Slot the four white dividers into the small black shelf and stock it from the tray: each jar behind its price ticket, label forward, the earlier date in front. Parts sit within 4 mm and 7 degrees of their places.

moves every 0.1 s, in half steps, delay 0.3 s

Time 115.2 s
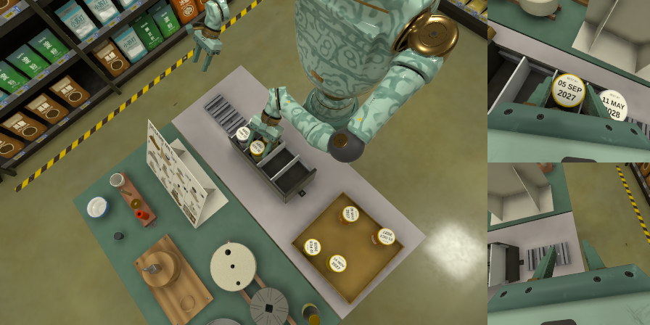C570 R422743435452577459435500576049e456674525 L474758349457573446422500562061e541695326

L502472499
L502444499
L502422499500502500500
L511426482
L526450451498502501500
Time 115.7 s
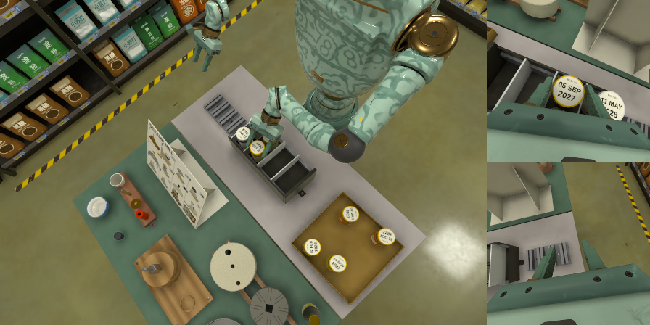C570 R422743435452577459435500576049e456674525 L474754349457573446422500563061e542692324

L538476426498502501500
L547496414500504500500
L550506411
L548508412500502500500
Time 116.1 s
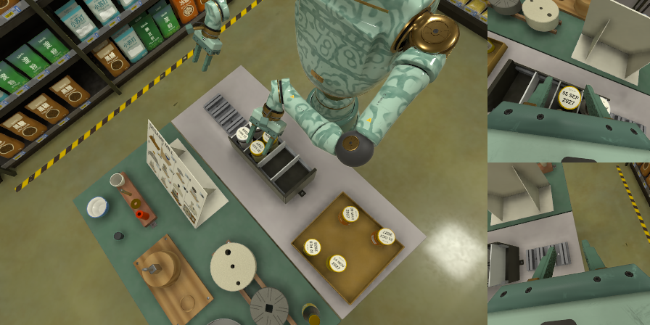C570 R422743435452577458434500576049e456674525 L478741342456572447423500564061e550684316

L548508412498502501500
L548508412498502501500
L548510412500502500500e585480477
L550510411500502500500
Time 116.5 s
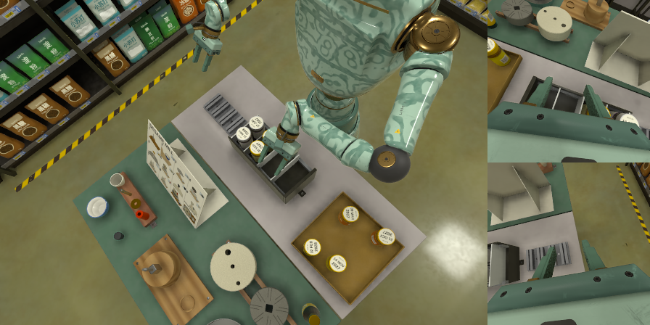C570 R422743435452577459434500576049e456674525 L488742322455572448425500566061e570682306

L548512412499502503500
L547518414
L547524414500502500500
L547530414500504500500
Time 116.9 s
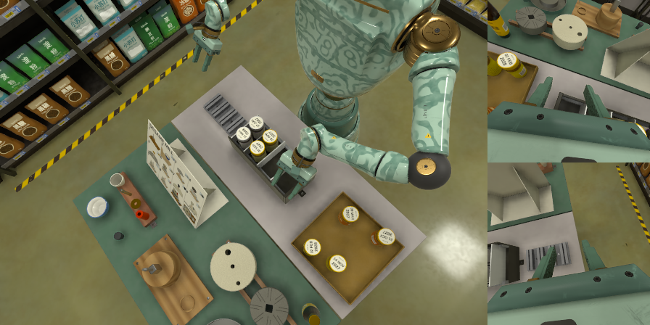C570 R422743435452577459434500576049e456674525 L499744302453572448426500567061e588678302

L546534417
L544540419500502500500
L541540427498502501500
L536538437499502503500
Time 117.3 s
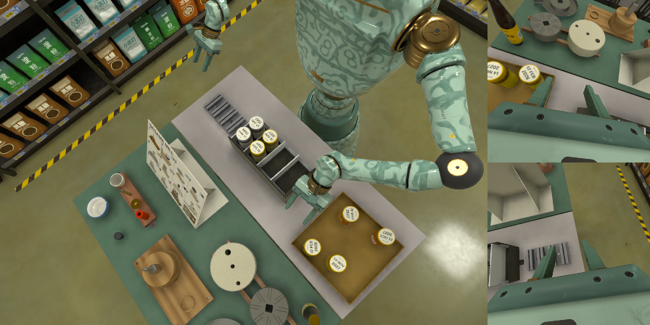C570 R422743435452577459434500576049e456674525 L511751281452572449427500569061e601678303

L529532450
L521524461500502500500
L511514477
L506504492
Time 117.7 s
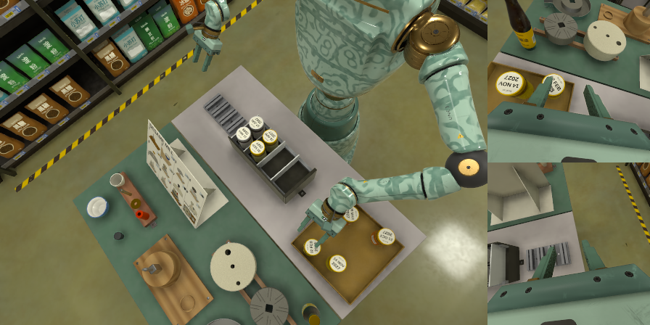C570 R422743435452577459435500576049e456674525 L518759268451571450428500570061e605680304

hold
hold
L498502501500500500505
L495512498
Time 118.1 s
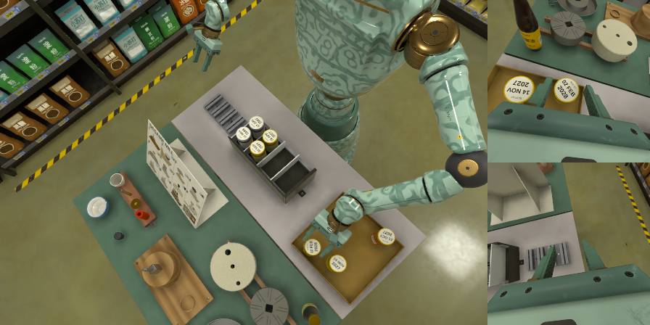C570 R422743435452577459435500576049e456674525 L520762263451571450429500570061e605680304

L489524493500498500500
L492534494
L495540498
L499534498
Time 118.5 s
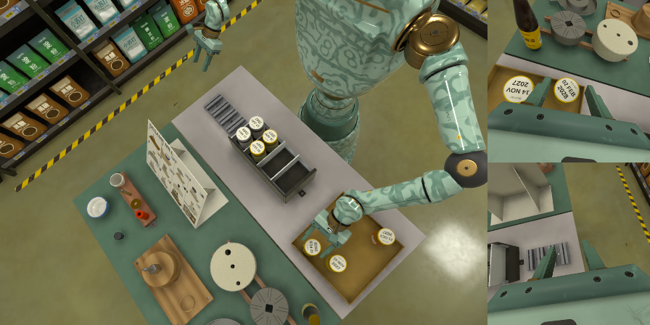C570 R422743435452577459435500576049e456674525 L519764263451571450429500570066e602682304

L501526502e485512501
L503514501
hold
hold
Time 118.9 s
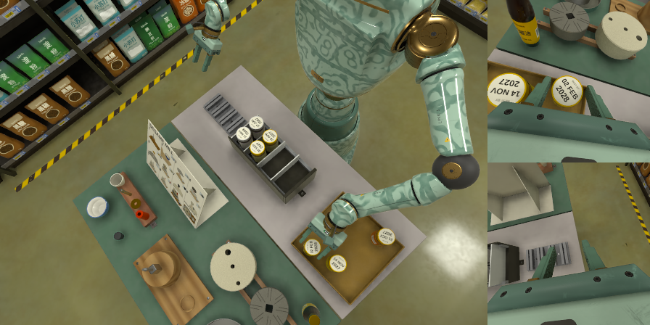C570 R422743435452577459435500576049e456674525 L518772262451571450428500570066e599686304

hold
hold
L500498500500500500482
hold
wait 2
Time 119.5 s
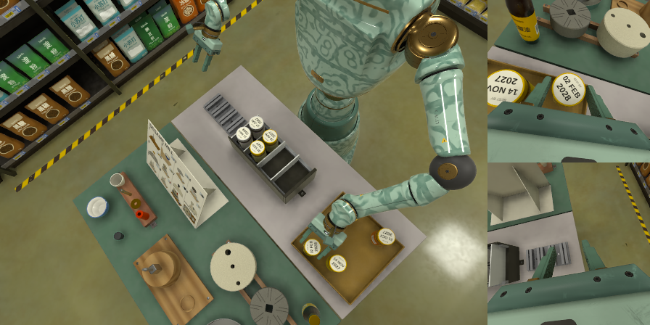C570 R422743435452577459435500576049e456674525 L518773262451571450428500570066e598686304

L500490500500498500500
L500472500500496500492
L497444503500490500500
L494416515500484500500
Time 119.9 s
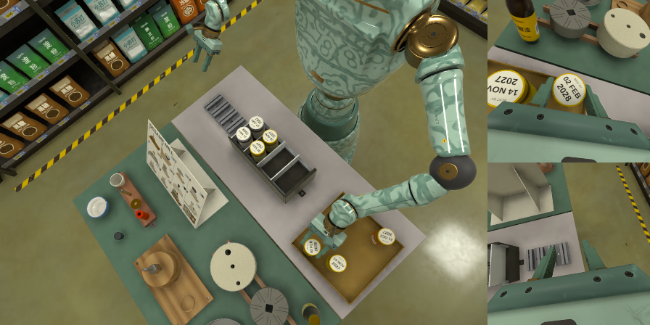C570 R422743435452578459435500576049e456674525 L518773262451571450428500569055e598686304

L490404527498482501500
L481406543499480503500
L473418558499478503500
L466432573498478501500
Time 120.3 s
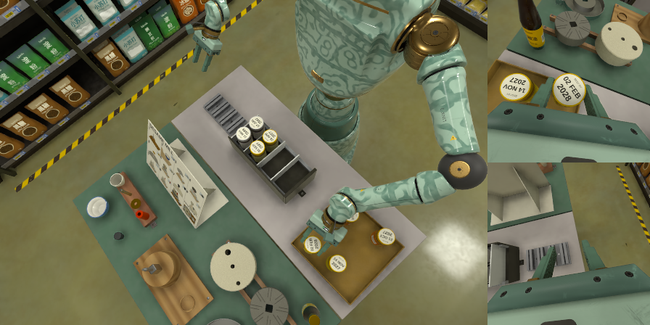C570 R422743435452577459435500576049e456674525 L518757265457572445421501562055e602679303

L461448585498478501500
L458464593499478503500
L456478595501478502500e408504504
L457488597500478500500
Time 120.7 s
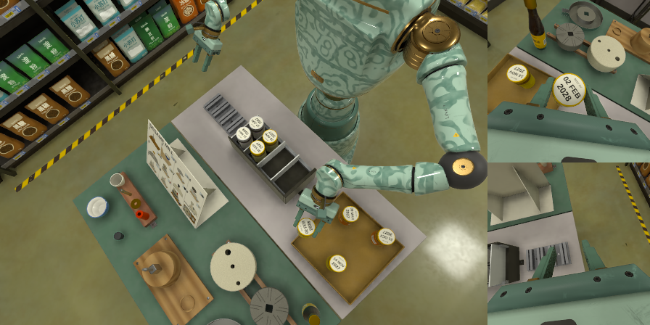C570 R422743435452578459435500576049e456674525 L511743280467572438412501547055e595676302

L457492597498478501500
L456496600499478503500
L458498599499478503500
L458498601498478501500
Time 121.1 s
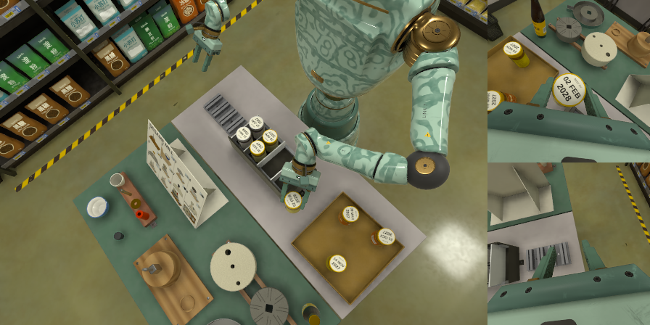C570 R422743435452578459435500576049e456674525 L502741301478572434405501532055e574679304

L459498596500480500500
L464498586501482502500
L471498571499484503500
L478496554498488501500
